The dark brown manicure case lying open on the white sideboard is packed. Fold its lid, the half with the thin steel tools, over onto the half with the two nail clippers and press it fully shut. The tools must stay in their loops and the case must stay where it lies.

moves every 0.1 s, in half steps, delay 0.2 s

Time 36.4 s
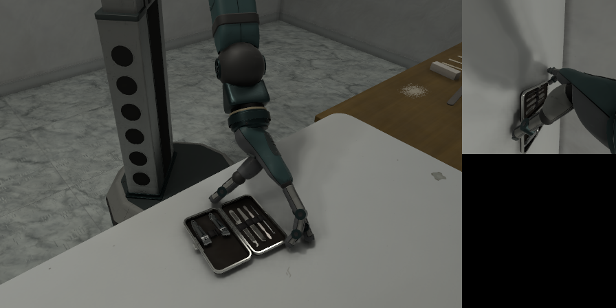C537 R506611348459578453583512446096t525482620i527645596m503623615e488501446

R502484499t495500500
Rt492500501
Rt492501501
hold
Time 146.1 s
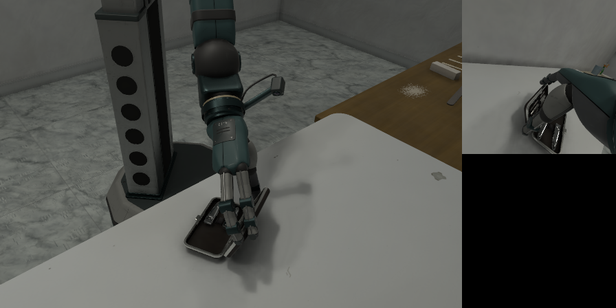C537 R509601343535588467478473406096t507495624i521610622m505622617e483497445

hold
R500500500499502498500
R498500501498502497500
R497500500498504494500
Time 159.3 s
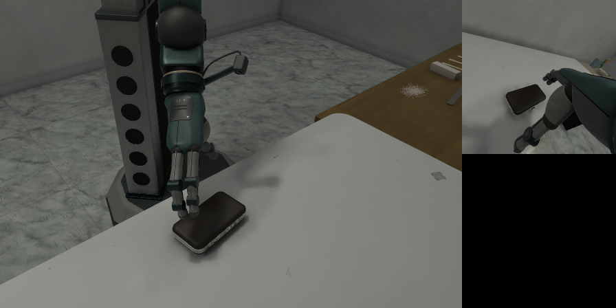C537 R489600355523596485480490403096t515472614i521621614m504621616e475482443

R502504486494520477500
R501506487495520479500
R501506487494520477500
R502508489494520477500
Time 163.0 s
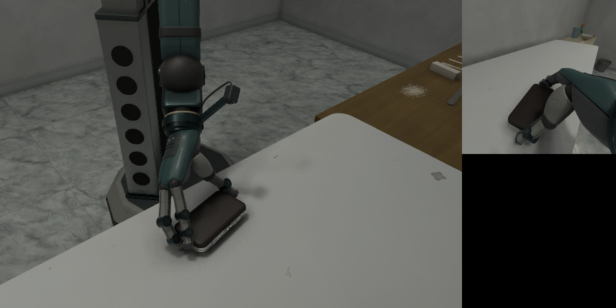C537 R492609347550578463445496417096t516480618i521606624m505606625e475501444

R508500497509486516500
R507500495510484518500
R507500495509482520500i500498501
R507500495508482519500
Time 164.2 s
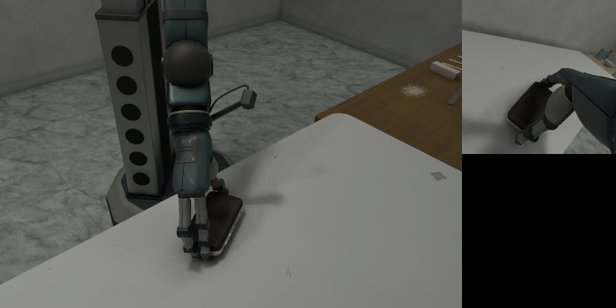C537 R493610345524597490480495402096t516480618i521608623m504606625e476502444

R506502498503478518500
R506502498503478518500
R508502497501478516500
R508502497501478516500
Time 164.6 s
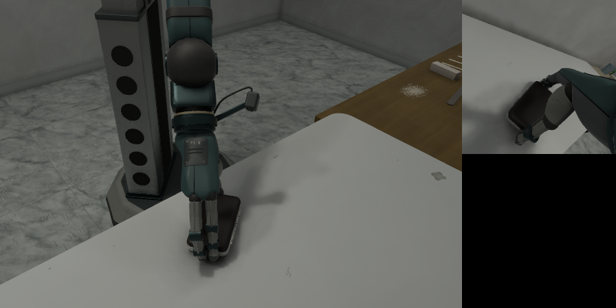C537 R494610345512599495496496400096t516480618i521608623m504606625e477505445

R507502500500478517500
R507502500499478516500
R506502498499480516500
R506502498497480517500
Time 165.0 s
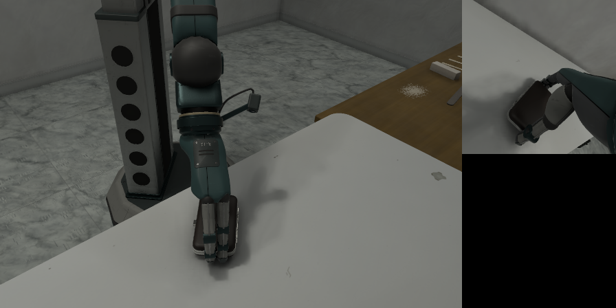C537 R495610345500600496513496401096t515480618i521609623m504606625e478506445

R506502501497478517500
R506502501496478515500
R506502501494478516500
R506502501494478516500
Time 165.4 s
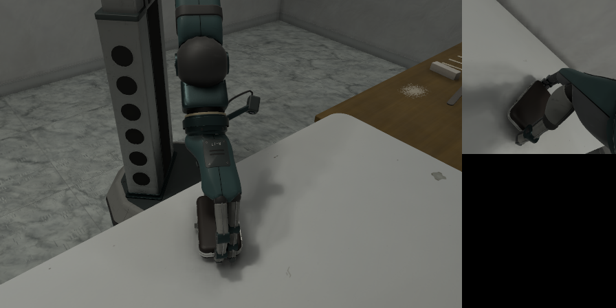C537 R495610344489599493529496404096t515480618i521609623m504606625e479507446

R506504501494480516500
R506504501494480516500
R504502502493480515500
R504502502491480516500
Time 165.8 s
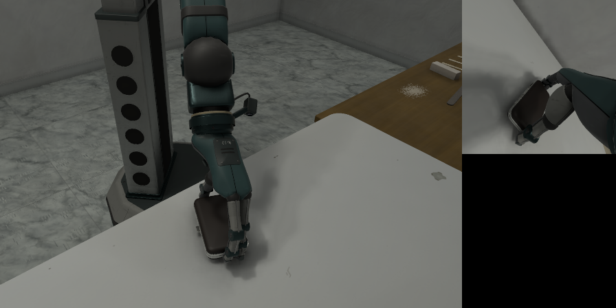C537 R496610344480597485544496410096t515480618i520609623m504606625e480506446

R503504500490480517500
R504504502490480517500
R504504502490480517500
R504504502489482515500
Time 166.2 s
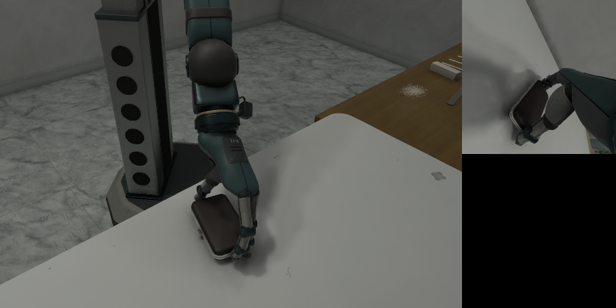C537 R496610344471592475557495418096t515480618i520609623m504606625e481504445

R504504502489482515500
R501504502487484516500
R500504503488486514500
R500504503489488512500
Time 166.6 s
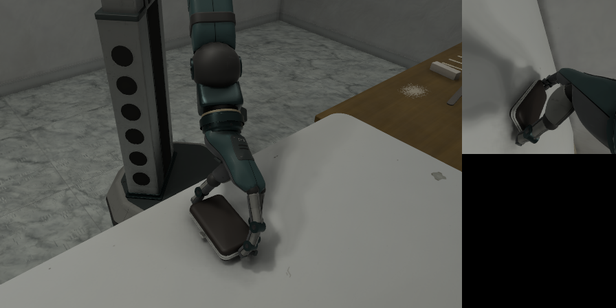C537 R497610343465586463568496427096t515480618i520609623m504606625e482503445

R501506502492490510500
R501506502493492507500
R498504501496496505500
R498504501
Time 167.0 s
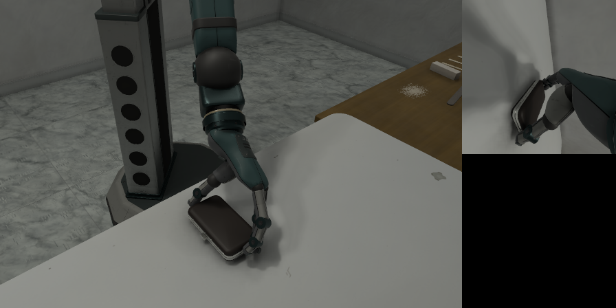C537 R498610343462580453574496433096t515479618i519609623m504606625e483503445

hold
hold
R500500500500500500500
hold
hold
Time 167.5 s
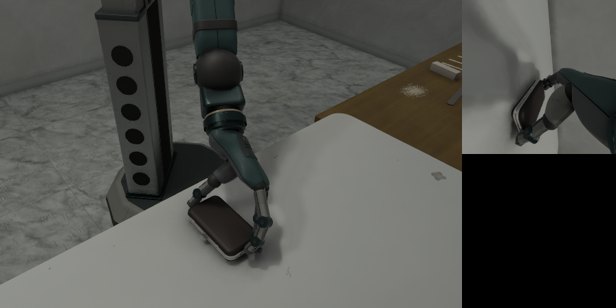C537 R498609343462579452575495434096t515479618i519609623m504606625e483503445

hold
R500500500
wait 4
Rt501501501i501498501
Rt499500500i499500500
Rt500497499i500502499m500502500
Rt499496498i500505497m500505498
Rt500488491i501514490m500516490
Rt500489491i502524481m500523484
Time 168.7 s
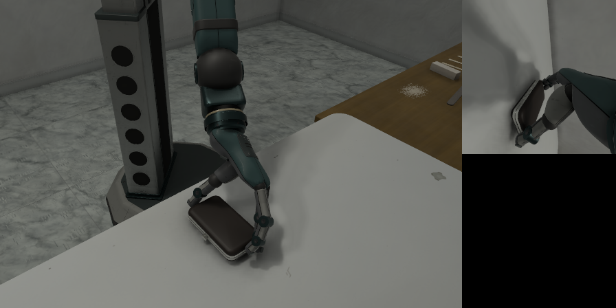C537 R498609343462579452575495434096t515476617i519610622m504608625e483503445

Rt501492492i502518484m500519486
Rt500497496i501509491
Rt500498498i500501499
Ri500499501
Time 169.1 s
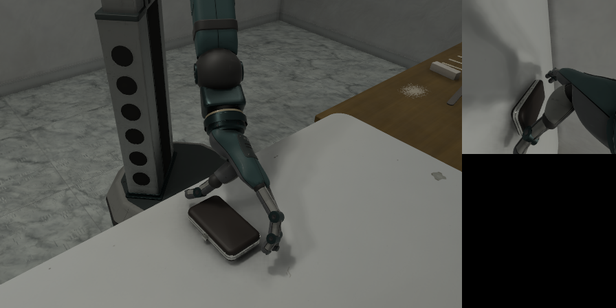C537 R498609343462579452575496434096t515465607i521631606m504630609e483503445

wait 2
R500496500
R498488501
R498472501502502499500
R497452502502504496500
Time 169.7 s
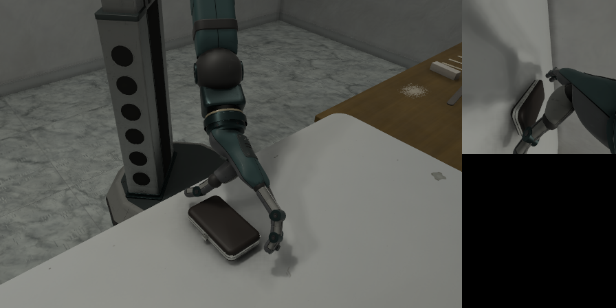C537 R498609343462579452575496434096t515464606i521630607m504631608e483502445

R496432508503508490500
R493418522504514485500
R490416534506518481500
R487426541508520477500
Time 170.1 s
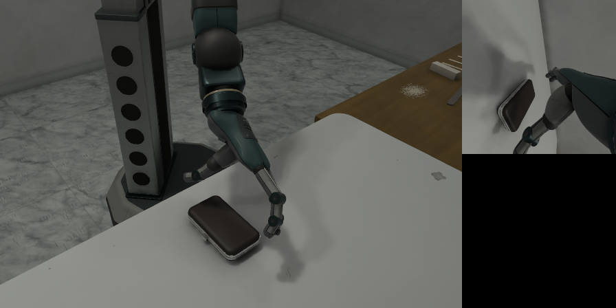C537 R497597345464581455571493430096t515464606i521630607m504631608e483485444

R488440545508522477500
R489452544507520478500
R490462538506518481500
R491472533506516484500
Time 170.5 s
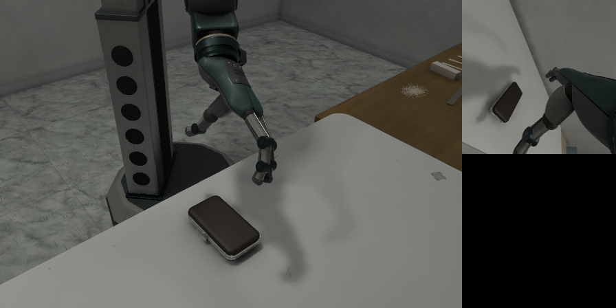C537 R495583354472589463559486420096t515464606i521630607m504631608e481466447

R493482522504510488500
R497492510
hold
hold
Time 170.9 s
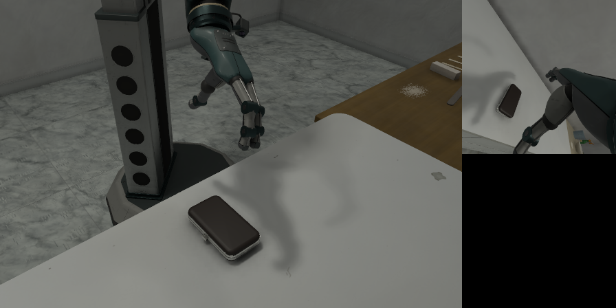C537 R494577360478592468549482415096t515464606i521630607m504631608e480460449

R500500500500500500500
hold
hold
hold
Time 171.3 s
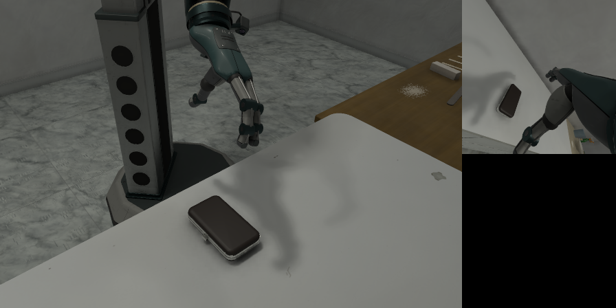C537 R494577360478592468549482415096t515464606i521630607m504631608e480460449

hold
hold
hold
hold
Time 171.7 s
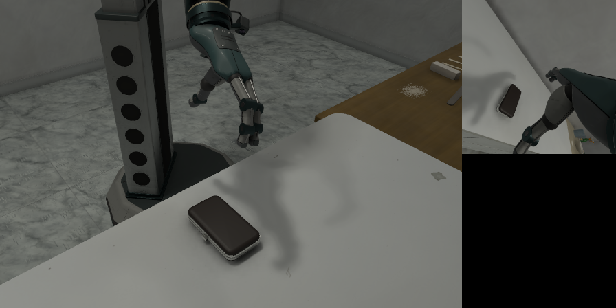C537 R494577360478592468549482415096t515464606i521630607m504631608e480460449

done
